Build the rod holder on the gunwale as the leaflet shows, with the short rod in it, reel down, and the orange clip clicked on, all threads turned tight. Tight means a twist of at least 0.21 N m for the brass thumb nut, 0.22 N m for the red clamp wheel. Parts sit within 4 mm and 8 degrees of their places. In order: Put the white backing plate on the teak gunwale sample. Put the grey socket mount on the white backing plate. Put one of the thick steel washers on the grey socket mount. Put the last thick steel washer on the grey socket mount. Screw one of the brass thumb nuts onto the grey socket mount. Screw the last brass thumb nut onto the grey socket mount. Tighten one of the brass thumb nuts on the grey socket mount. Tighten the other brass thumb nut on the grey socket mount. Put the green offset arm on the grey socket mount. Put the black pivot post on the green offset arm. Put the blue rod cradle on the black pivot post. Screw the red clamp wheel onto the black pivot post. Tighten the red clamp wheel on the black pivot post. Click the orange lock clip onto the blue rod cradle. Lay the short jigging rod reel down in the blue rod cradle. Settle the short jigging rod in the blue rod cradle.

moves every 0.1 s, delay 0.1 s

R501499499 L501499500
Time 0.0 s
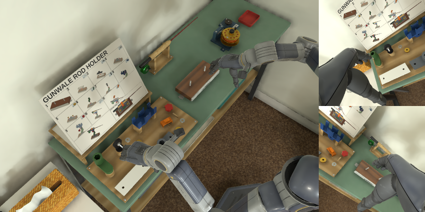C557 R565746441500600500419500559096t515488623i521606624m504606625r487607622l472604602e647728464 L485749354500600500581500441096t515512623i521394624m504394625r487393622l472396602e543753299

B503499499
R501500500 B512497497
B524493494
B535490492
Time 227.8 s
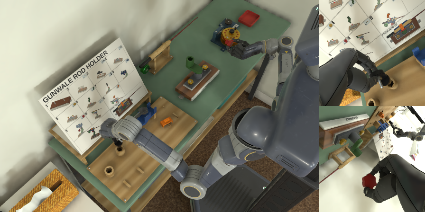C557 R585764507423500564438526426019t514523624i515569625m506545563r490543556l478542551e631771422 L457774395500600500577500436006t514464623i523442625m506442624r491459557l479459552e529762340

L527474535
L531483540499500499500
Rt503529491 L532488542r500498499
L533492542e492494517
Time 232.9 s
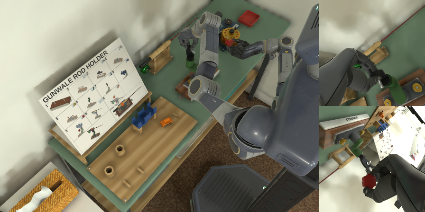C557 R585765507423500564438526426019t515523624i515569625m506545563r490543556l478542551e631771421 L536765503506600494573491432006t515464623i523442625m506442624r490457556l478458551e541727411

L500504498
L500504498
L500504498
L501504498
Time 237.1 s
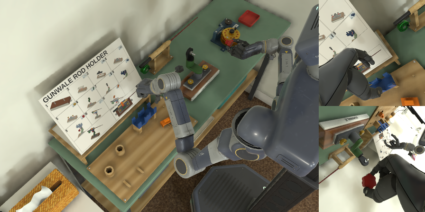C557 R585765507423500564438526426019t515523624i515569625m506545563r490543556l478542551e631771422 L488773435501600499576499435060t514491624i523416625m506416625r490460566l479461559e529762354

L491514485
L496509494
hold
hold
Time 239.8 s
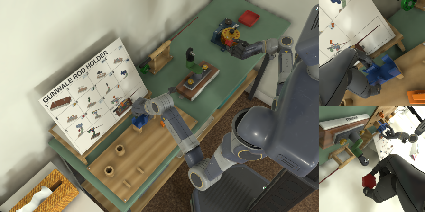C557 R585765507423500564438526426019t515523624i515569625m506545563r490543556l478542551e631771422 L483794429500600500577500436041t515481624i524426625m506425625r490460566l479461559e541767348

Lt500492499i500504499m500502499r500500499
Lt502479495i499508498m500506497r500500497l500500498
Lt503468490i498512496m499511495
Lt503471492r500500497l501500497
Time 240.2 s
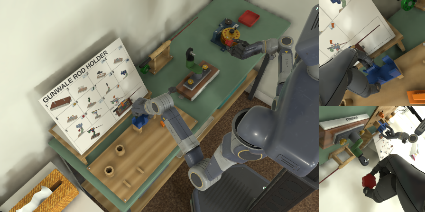C557 R585765507423500564438526426019t515523624i515569625m506545563r490543556l478542551e631771422 L483794429500600500577500436039t515480624i524426625m507425625r490460564l479461558e541767348

Lt503470491i498518496m499516495r500500497
Lr500500497l501499497
L500494500r500500497
L500486500i499517496r500500497l500500498
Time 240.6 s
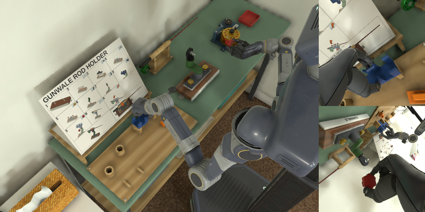C557 R585765507423500564438526426019t515523624i515569625m506545563r490543556l478542551e631771422 L483794429500600500577500436038t515479624i523426625m506426625r490460561l479461555e541767348

L501478499l500500498
L501475499e486494501
L505474504r499499498l500499498
L514473512
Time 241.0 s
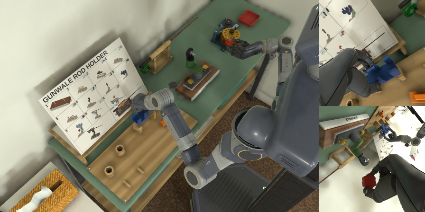C557 R585764507423500564438526426019t515523624i515569625m506545563r490543556l478542551e631771422 L484783429500600500577500436038t515480624i524427625m506426625r490460558l479460552e535765349

L524475522
L530478529r500498499l500499499
L534481532500501499500
L536483533
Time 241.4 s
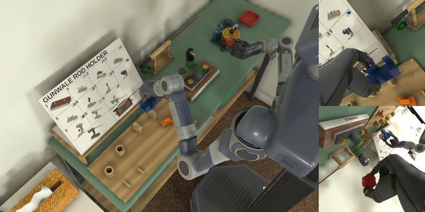C557 R585765507423500564438526426019t515523624i515569625m506545563r490543556l478542551e631771422 L494774440500600500577500436038t515480624i524427625m506426625r490459556l478459551e531763355

L536484534
L535485534500501500500
L535485533e492483534
L535485533
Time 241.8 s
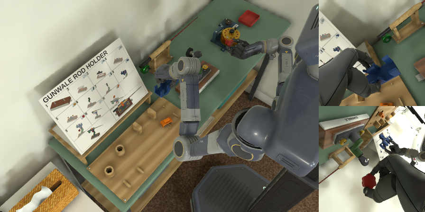C557 R585765507424500564438526426019t515523624i515569625m506545563r490543556l478542551e631771421 L512767457500600500576499435038t515480624i524427625m506426625r490458556l478459551e526755372

L535485533500501499500
L536485533
L536485533
L535485533
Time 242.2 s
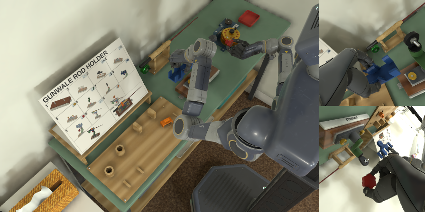C557 R585765507424500564438526426019t515523624i515569625m506545563r490543556l478542551e631771422 L526761471501600499575498434038t515480624i524427625m506426625r490458556l478459551e527749385

L535486534500501500500
L535487533
L533492531e518477528
L528501529
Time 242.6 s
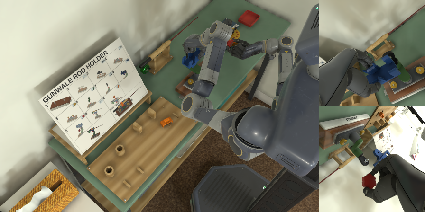C557 R585765507424500564438526426019t515523624i515569625m506545563r490543556l478542551e631771421 L543756488501600498575498433038t515480624i524427625m506426625r490458556l478459551e537736404

L514505523t502469490m500514496r500499500l500499500
L498503515
L490500508
hold
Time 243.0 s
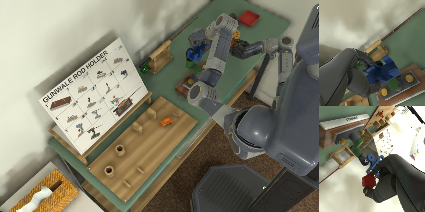C557 R585765507424500564438526426019t515523624i515569625m506545563r490543556l478542551e631771421 L546758496501600498575498434038t515479624i524427625m506426625r490457556l478458551e541732408

hold
Rt502529490
hold
hold
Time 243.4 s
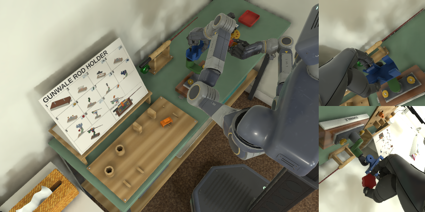C557 R585765507423500564438526426019t515523624i515569625m506545563r490543556l478542551e631771421 L545758496501600499575498433038t515479624i524427625m506426625r490457556l478458551e540732408

hold
L499500498
hold
L500499498
hold
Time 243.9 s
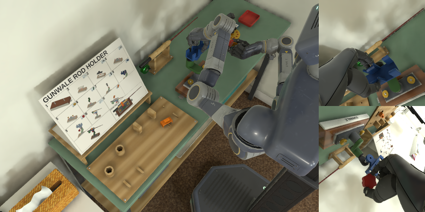C557 R585765507423500564438526426019t515523624i515569625m506545563r490543556l478542551e631771421 L544758496501600499575498433038t515479624i524427625m506426625r490457556l478458551e540732408

hold
L499499499
L497498500500499500500
L496498501
L497499502
L497499502
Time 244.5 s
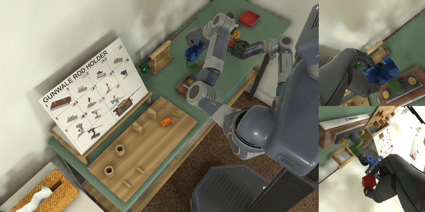C557 R585765507423500564438526426019t515523624i515569625m506545563r490543556l478542551e631771421 L543758497501600499575498434038t515479624i524427625m506426625r490457556l478458551e540731409

L496499501
L496499502
L496499502
L496498502
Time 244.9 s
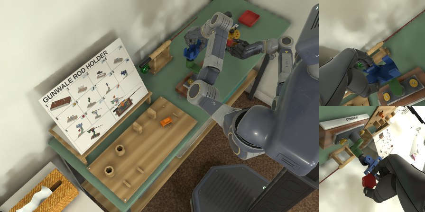C557 R585765507423500564438526426019t515523624i515569625m506545563r490543556l478542551e631771421 L541758499501600499575498434038t515479624i524427625m506426625r490457556l478458551e540730409

L496498502
L496499502t504470490
L496499502
L497498502
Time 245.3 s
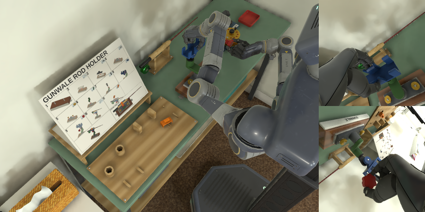C557 R585765507423500564438526426019t515523624i515569625m506545563r490543556l478542551e631771421 L540758500501600499575498434038t515479624i524426625m506426625r490457556l478458551e540729410

L497498502
L497498501
L498498500501500501500
hold
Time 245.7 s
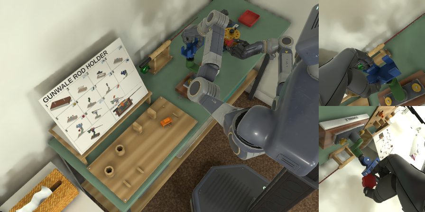C557 R585765507423500564438526426019t515523624i515569625m506545563r490543556l478542551e631771421 L539758501502600498575497434038t516480624i524427625m506427625r490457556l478458551e540728410

L499498499
hold
hold
hold
hold
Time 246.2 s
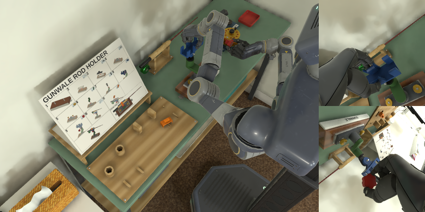C557 R585765507423500564438526426019t515523624i515569625m506545563r490543556l478542551e631771421 L538758502501600499575499434038t516480624i524427625m506426625r490457556l478458551e540728410

L501498498
hold
L500498498
hold
R499499498
R492501493
R482503486500500499500
R471505478501501497500
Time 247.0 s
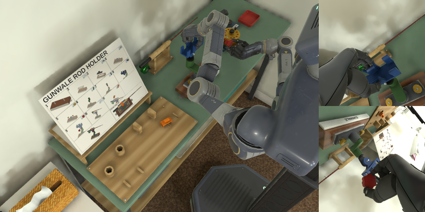C557 R583765506423501564438526426019t515523624i515569625m506545563r490543556l478542551e630771418 L538758502501600499575499434038t516480624i524427625m506426625r490457556l478458551e540728410

R463506473502502496500
R460507471502502496500
R459508471501501496500
R459507476501501497500
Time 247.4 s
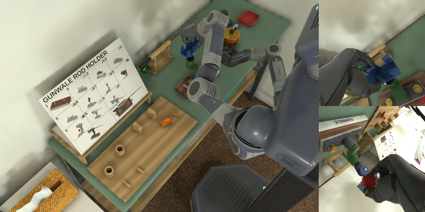C557 R568768496425503566438531428019t515523624i515569625m506545563r490543556l478542551e629769407 L538758501501600499575499434038t516480624i524427625m506426625r490457556l478458551e540728410

R462506483501501497500
R471504494t503529491
R481503503
R491501504
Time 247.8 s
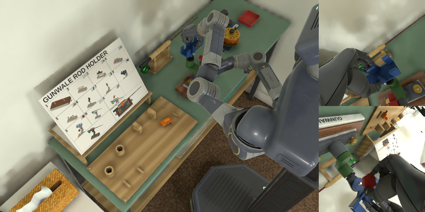C557 R552771489426505567438534429019t515523624i515569625m506545563r490543556l478542551e632767403 L538758501501600499575499434038t516480624i524427625m506426625r490457556l478458551e540728410

R498499501
hold
hold
Lt502469491
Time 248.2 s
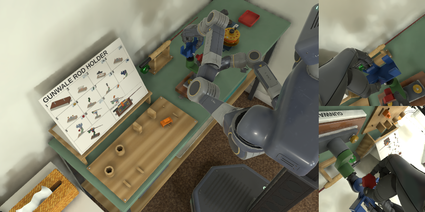C557 R550772491426506567438534429019t515523624i515569625m506545563r490543556l478542551e632768406 L538758502501600499575499434038t516480624i524427625m506426625r490457556l478458551e540728410

hold
R501500499
R501500499
hold
hold
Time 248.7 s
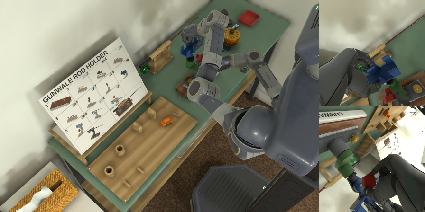C557 R550772491426506567438534429019t515523624i515569625m506545563r490543556l478542551e632768406 L538758502501600499575499434038t516480624i524427625m506426625r490457556l478458551e540728410

R500499500
R498500501501500501500
R497500502502500501500
R496499502
R496499502
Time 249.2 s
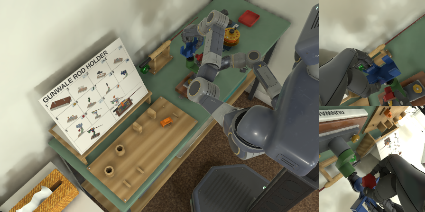C557 R549772492426504567438534430019t515523624i515569625m506545563r490543556l478542551e633769408 L538758502501600499575499434038t516480624i524427625m506426625r490457556l478458551e540728410

R496500502
R497500502
R497499502
R496499502t504530490
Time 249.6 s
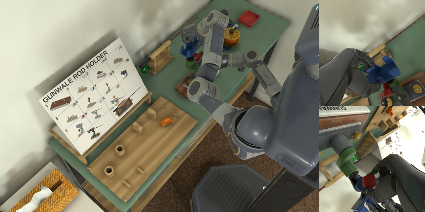C557 R547772494426504567438535430019t515523624i515569625m506545563r490543556l478542551e633769410 L538758502501600499575499434038t516480624i524427625m506426625r490457556l478458551e540728410

R496499502
R497500501
hold
hold
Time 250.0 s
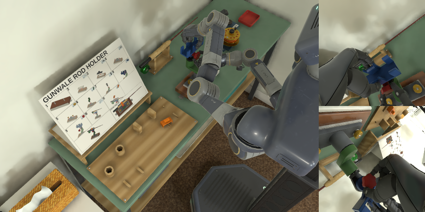C557 R546772495426504567438534429019t515523624i515569625m506545563r490543556l478542551e634770412 L538758502501600499575499434038t516480624i524427625m506426625r490457556l478458551e540728410

R502499499500500500500t502522494i503479494
R504498499t501508499i501493499
R505498501t500499500i500501500
R505497503t500498500i500502500
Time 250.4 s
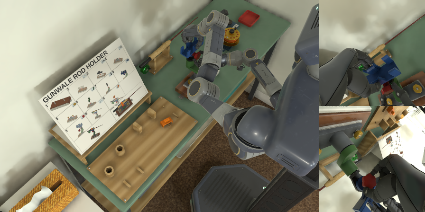C557 R546772495426504567438534429020t516523624i515571626m506545563r490543556l478542551e633770412 L538758502501600499575499434038t516480624i524427625m506426625r490457556l478458551e540728410

R506496505t499496500i500502500
R507494506t500495500i501501500
R506489506t500489500i501507500m500499505r500498503l501498502
R504485505t500488500i501508499m500498507r500499503l500499503
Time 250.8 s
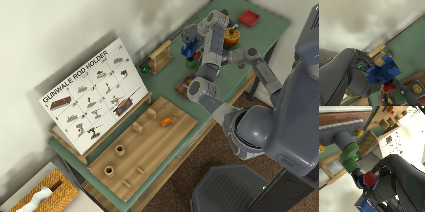C557 R549771497425504567439534429029t515519624i515581626m506545563r490543556l478542551e633770414 L538758502501600499575499434038t516480624i524427625m506427625r490457556l478458551e540728410

R505484506t500491500i500505499m500498508r500498506l501498506
R506487507i500501499m500500506r500499503l500499504
R508491508t500499500i500497500m500501504r500500502
R510495510i500494501m500501503r500500502l500500502
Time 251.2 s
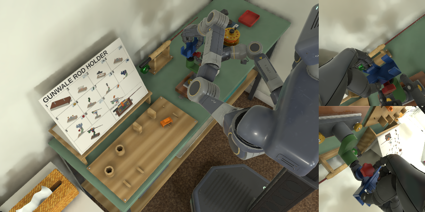C557 R551765500426504567438534429045t515508624i515594624m506543572r490541562l478539557e634771418 L538758502501600499575498434038t516480624i524427625m506427625r490457556l478458551e540728410

R510501510i501491501 Lt500469490
R510506510i502489501r500500502
R509512509i504488501r500500502l501500501
R507518507i505487502l501500501
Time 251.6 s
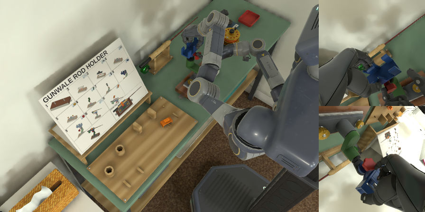C557 R554764503425503566438533429044t515508624i512591624m506544574r490541564l478539558e634771420 L538758501501600499575498434038t517480624i524427625m506427625r490457556l478458551e540728410

R504522503i505491501
R497516496i504500501r500499501
R494511491i502504500
R492507487i500506500
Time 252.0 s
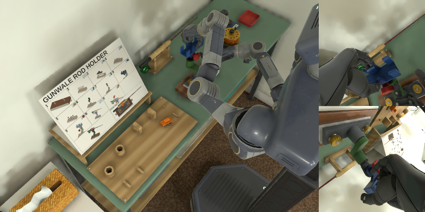C557 R555771505426504567438534429037t515508624i517578625m506544574r490541565l479539559e633771419 L538758502501600498575498434038t514480624i524427625m506426625r490457556l478458551e540728410

R491502486i500507500
R489497486i499510500
R489492487i499511500
R490486488i497512500
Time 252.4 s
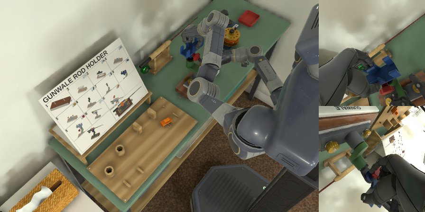C557 R552774501427505568438535430038t515508624i521580626m506544574r490540566l479539559e633770415 L538758502501600498575498434038t514480624i524427625m506426625r490457556l478458551e540728410

R492481491i495510499
R498482497i494503499
R503485502i496498500
R506488506i495495500
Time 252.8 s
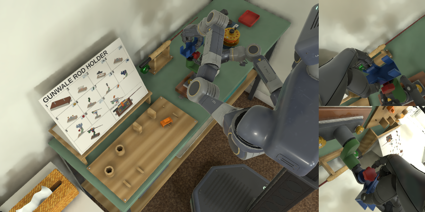C557 R549768498426504567438535429046t515508624i517594625m506544574r490540566l479539559e634770416 L538757501501600499575499434038t514480624i524427625m506426625r490457556l478458551e540728410

R508493509i497494500 Lt504469491
R509496510i499493500 L500499499
R509501510i501491501
R509507509i502490501
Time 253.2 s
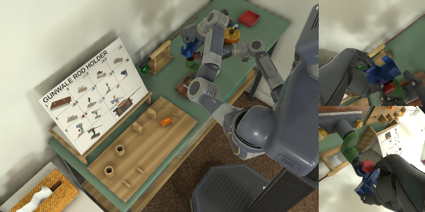C557 R552764502425504567438534429045t515508624i512592624m506544574r490540566l479539559e634771420 L538758501501600499575498434038t516480624i524427625m506427625r490457556l478458551e540728410

R508513508i503490501
R506517506i503492501
R501518500i502499500
R497515494i502503500
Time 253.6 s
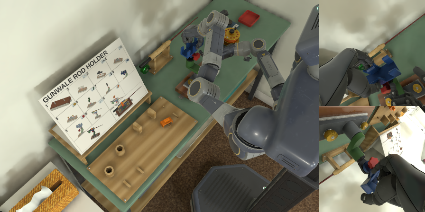C557 R555768505426504567438534429038t515508624i514580625m506544574r490540566l479539559e634771420 L538758502501600499575498434038t515480624i524427625m506427625r490457556l478458551e540728410

R494511489i501506500
R492507488i501508500
R490502486i500509500
R488498485i499511500
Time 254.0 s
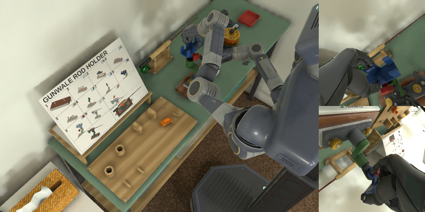C557 R554773503426504567438535430037t515508624i517578625m506544574r490540566l479539559e633771417 L538758502501600499575498434038t514480624i524427625m506427625r490457556l478458551e540728410

R487492486i498513500
R489486487i495514499
R491480489i493513499
R496481495i493505499
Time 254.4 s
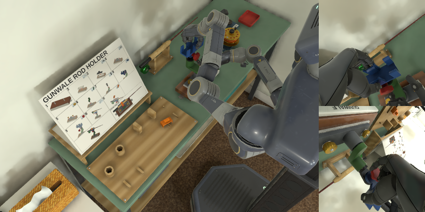C557 R549771499426504567438535430044t515508624i518592625m506544574r490540566l479539559e634770415 L538757502501600499575499434038t515480624i524427625m506427625r490457556l478458551e540728410

R502486502i496499500
R506489506i500495500
R508493509i502492501
R509496509i503491501
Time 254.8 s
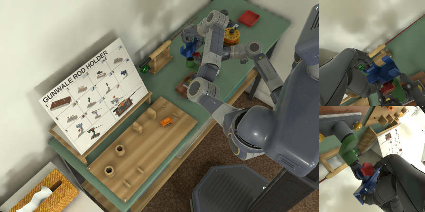C557 R550765500426504567438535429045t515508624i512594625m506544574r490540566l479539559e634771418 L538758502501600499575499434038t515480624i524427625m506427625r490457556l478458551e540728410

R510501510i503489501
R510507511i504488501
R509513509i505489501
R505517504
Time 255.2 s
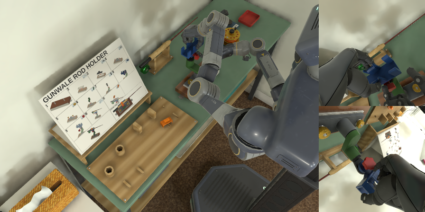C557 R553764504426503567438533429041t515508624i512585625m506544574r490540566l479539559e634771421 L538758501501600499575498434038t516480624i524427625m506427625r490457556l478458551e541728410

R500516498
R497513494i501503500
R494510491i500505500
R493507489i499506500
